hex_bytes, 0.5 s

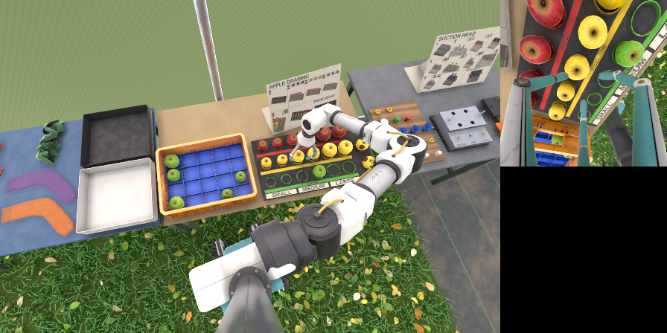R 246 1137 500, -2 100 -8, 11 -8 -99, 72, tips 0 -42 200, 37 21 199, -37 21 200. Base. Camera 1253, -1 93 36, 100 1 0

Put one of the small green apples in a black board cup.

27A9E679982287D7C5970800800800800800800800800800800800800
